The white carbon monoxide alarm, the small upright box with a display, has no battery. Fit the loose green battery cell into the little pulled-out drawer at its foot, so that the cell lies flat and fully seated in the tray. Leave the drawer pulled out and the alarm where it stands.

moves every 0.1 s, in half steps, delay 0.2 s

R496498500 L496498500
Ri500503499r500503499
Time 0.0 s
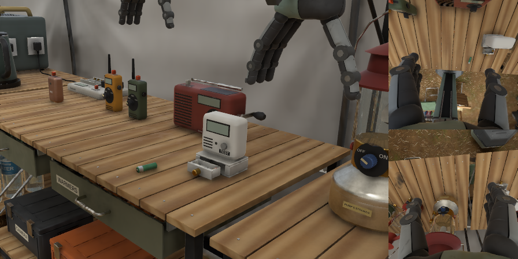C518 R540527402501600500429501570126t500425645i523574647m500574647r477574647e486436351 L472513509499600500572501430126t500576645i523426647m500426647r477426647e395433508

Ri500511495r500511495
Ri500517491r500517491
Ri500521487r500521487
Ri500517489r500517489
Ri500512492r500512492
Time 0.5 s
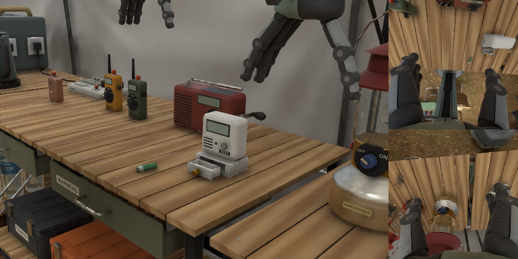C518 R540527402500600500429500570126t500425645i523586641m500574647r477586641e486436351 L472513509499600500572501430126t500576645i523426647m500426647r477426647e395433507

Ri500507494r500507494
Ri500504496r500504496
hold
R494498503t500504500m500496500
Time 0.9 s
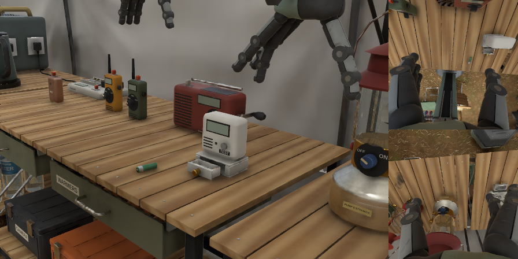C518 R540527402500600500429500570126t500424645i523600631m500574647r477600631e486436351 L472513509499600500572501430126t500576645i523426647m500426647r477426647e395433507

R489502507t500507500m500493500
R489502507t500510500m500490500
R493500505t500511500m500490500
Rt500509500m500490500
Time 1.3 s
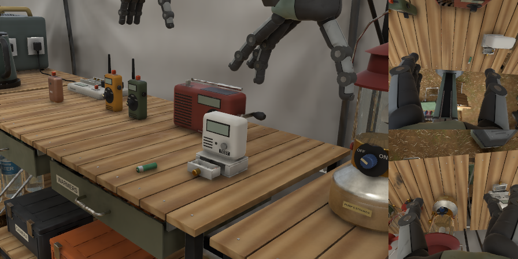C518 R539528403500600500429500570121t500429645i523602629m500568647r477602629e486436351 L472513509499600500572501430126t500576645i523426647m500426647r477426647e395433507

Rt500508500m500489500
Rt500506499m500489499
Rt500506499m500489499
Rt500506500m500490500
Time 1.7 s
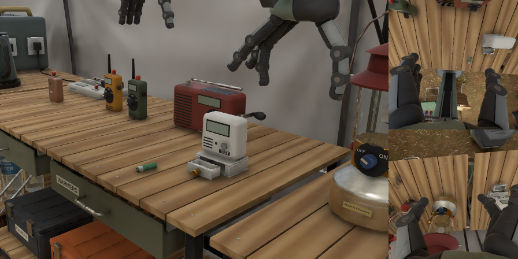C518 R539528403500600500429500570098t500440646i523602629m500555647r477602629e486436352 L472513509499600500572501430126t500576645i523426647m500426647r477426647e395433507

R494496499t500507500m500489500
Rt500508500m500494500
Rt500509500m500495500
Rt500509499m500496500
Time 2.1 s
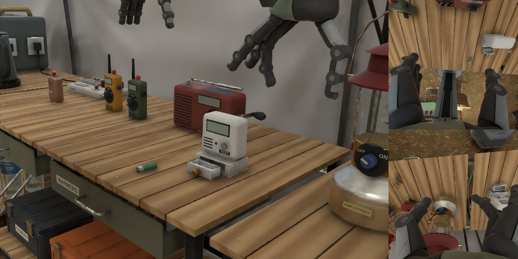C518 R538528403500600500429500570079t500446645i523602629m500543646r477602629e486436351 L472513509499600500572501430126t500576645i523426647m500426647r477426647e395433507

Rt500509499
Rt500504500m500499500
Rt500505500i500499501m500487498r500499501
R496498496t500501500i500500501m500499500r500500501
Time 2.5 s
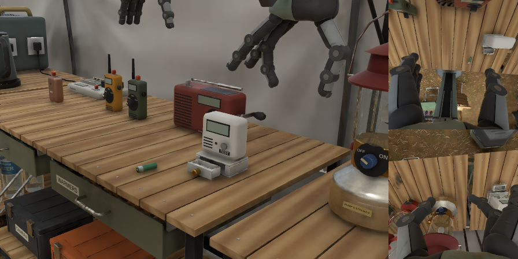C518 R538528403500600500429500570065t500456645i523602629m500539646r477602629e486436351 L472513509499600500572501430126t500576645i523426647m500426647r477426647e395433507

R497500492502502500500t500504500
R497504488
R496508481504504500500
R496510477506504503500
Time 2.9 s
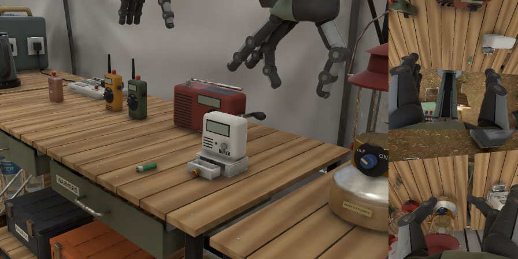C518 R538528402500600501429500571060t500458645i523603629m500536646r477603629e486436350 L472513509499600500572501430126t500576645i523426647m500426647r477426647e395433507

R494514477508504503500
R493520475508506503500
R489526473508506505500
R489530475510504505500
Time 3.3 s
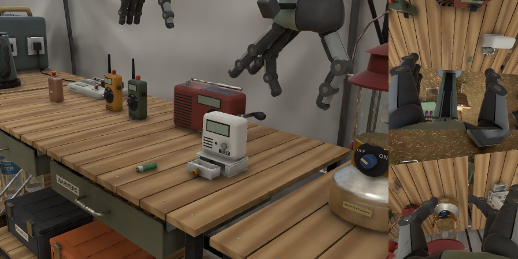C518 R538532397499600505431495573059t500460645i523602629m500537646r477602629e485440344 L472513509499600500572501430126t500576645i523426647m500426647r477426647e395433507

R484536480512504505500
R479544486513504507500
R475550493515502510500
R472552501515498510500e505562468
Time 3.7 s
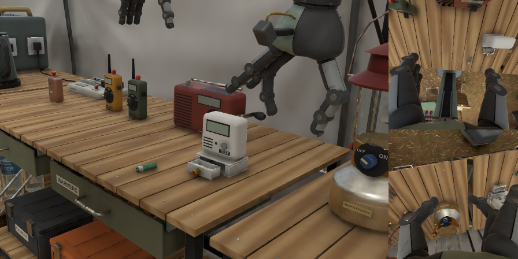C518 R535539393495599513434486574059t500460645i523602629m500537646r477602629e484448336 L472513509499600500572501430126t500576645i523426647m500426647r477426647e395433507

R466556513515496510500e509572471
R461560526515496510500e512576479
R456562540517492510500e514580485
R450562555517488512500e521584496
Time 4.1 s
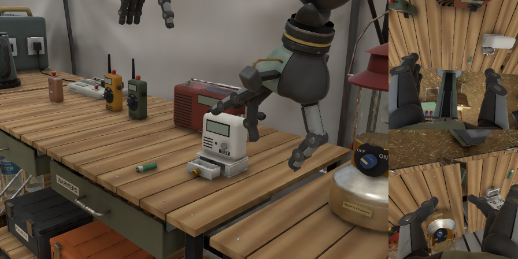C518 R529551394487596525435473571059t500460645i523602629m500537646r477602629e485461328 L472513509499600500572501430126t500576645i523426647m500426647r477426647e395433507

R446556569519484512500e525586509
R441552580519482510500e526588517
R436544590517478508500
R432536595515474506500
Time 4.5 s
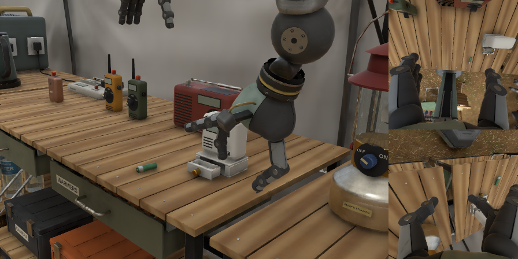C518 R519565407476590535432458560059t500460645i523602629m500537646r477602629e488478327 L472513509499600500572501430126t500576645i523426647m500426647r477426647e395433507

R427530601515470506500e537568552
R425522605516468504500e538556562
R422512608514464499500e540548575
R417508604512462497500e541538583
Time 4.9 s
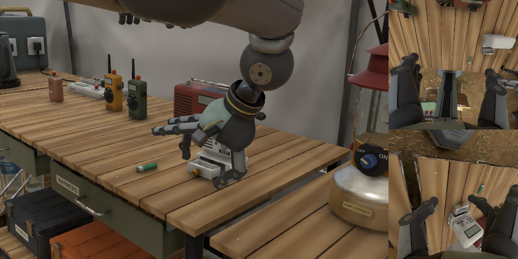C518 R505573428464585539424449541059t500460645i523602629m500537646r477602629e495494334 L472513509499600500572501430126t500576645i523426647m500426647r477426647e395433507

R420500594511462495500e537522584
R423496582509462491500e535510588
R426492575507460489500e532498592
R433490563505460487500e528486592
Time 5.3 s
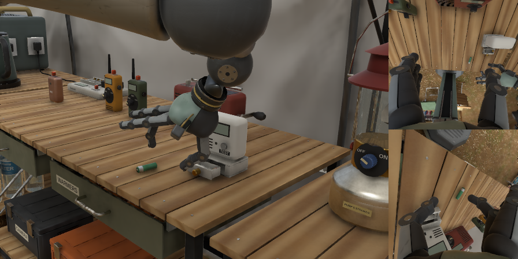C518 R488574450455582535415449513059t500460645i523602629m500537646r477602629e503502351 L472513509499600500572501430126t500576645i523426647m500426647r477426647e395433507

R438490554504462484500e524478593
R447492543502464480500e519472590
R456492534500464478500e513462586
R465494526500466478500e509452581
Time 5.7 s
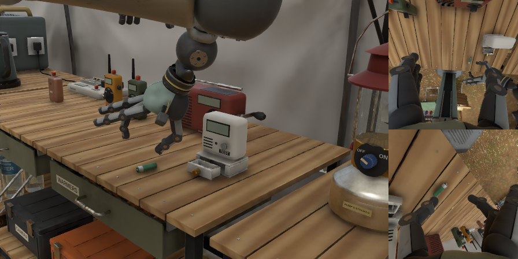C518 R474573463456586524410458485059t500460645i523602629m500537646r477602629e510499370 L472513509499600500572501430126t500576645i523426647m500426647r477426647e395433507

R474494519498468478500e502448575
R483494512496470477500e501446570
R491494509497472476500e495444566
R499494506497474476500e492446557
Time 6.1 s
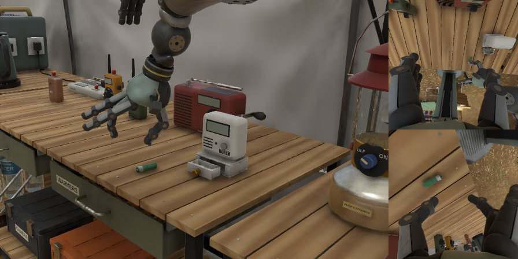C518 R468572468466593514411473463059t500460645i523602629m500537646r477602629e512490387 L472513509499600500572501430126t500576645i523426647m500426647r477426647e395433507

R504494500496478477500e489450549
R510494499494480477500e487452547
R512492497494484477500e483450544
R514492498496486481500e484454533
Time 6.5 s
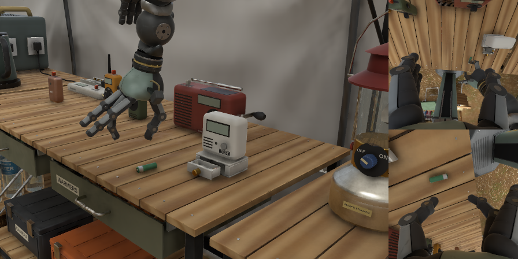C518 R469571469481598506416487447059t500460645i523602629m500537646r477602629e510478400 L472513509499600500572501430126t500576645i523426647m500426647r477426647e395433507

R514492498498488484500e485464527
R514492498498490486500e488472523
R510494497497492488500e488478523
R508494497497494492500e490482517
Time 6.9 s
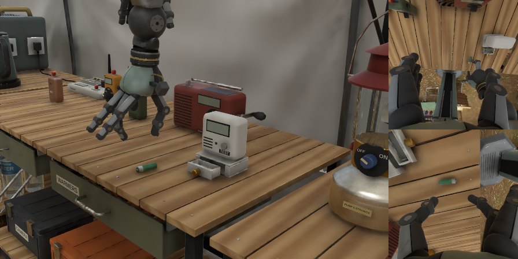C518 R473570469494600502421496439059t500460645i523602629m500537646r477602629e507468407 L472513509499600500572501430126t500576645i523426647m500426647r477426647e395433507

R504496498499496494500
hold
R498498498
hold
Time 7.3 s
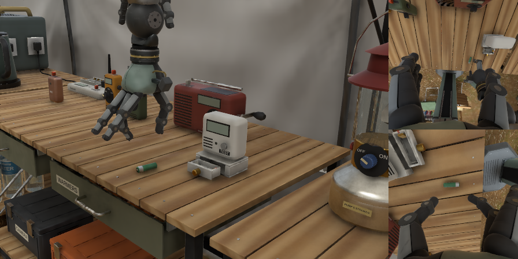C518 R475569468500600500423500436059t500460645i523602629m500537646r477602629e505464409 L472513509499600500572501430126t500576645i523426647m500426647r477426647e395433507

hold
hold
R500512500
R502528500500502500500
R502550500
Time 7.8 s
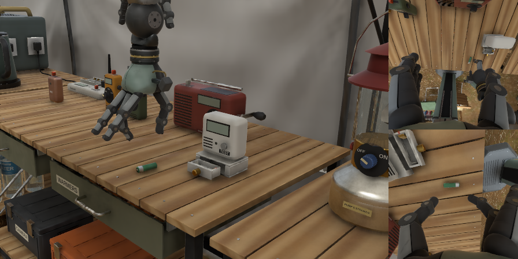C518 R475569468500600500423500436059t500460645i523602629m500537646r477602629e505464409 L472513509499600500572501430126t500576645i523426647m500426647r477426647e395433507

R504564500500504500500
R502562500
R500548500e498526518
R498534500e499516512
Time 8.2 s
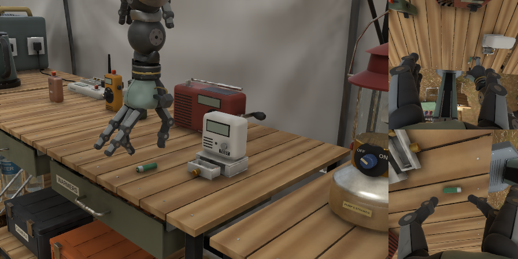C518 R476579468499600500422500437059t500460645i523602629m500537646r477602629e506471412 L472513509499600500572501430126t500576645i523426647m500426647r477426647e395433507

R498518500
R496508500
R498500500
hold
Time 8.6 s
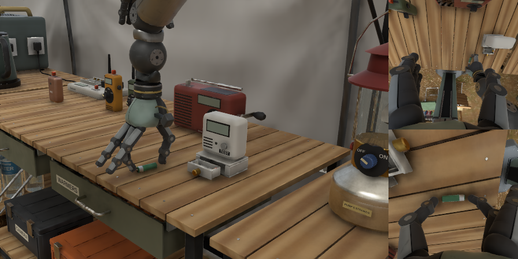C518 R477588468500600500422500438059t500460645i523602629m500537646r477602629e506475414 L472513509499600500572501430126t500576645i523426647m500426647r477426647e395433507

Rt500502500m500498500
Rt500505500m500495500
Rt500508500m500492500
Rt500511500m500494500
Rt500505500m500495500
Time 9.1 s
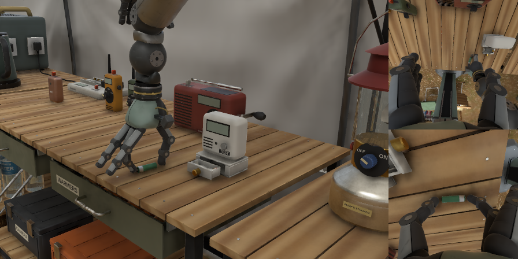C518 R477588468500600500422500438055t500462645i523602629m500535646r477602629e506475414 L472513509499600500572501430126t500576645i523426647m500426647r477426647e395433507

Rt500501500m500499500
Rt500502499m500493499
Rt500506499i500497503m500488498r500497503
Rt500508498i500494505m500485496r500494505
Rt500508498i500494505m500487497r500494505
Rt500510498i500494505m500486497r500494505
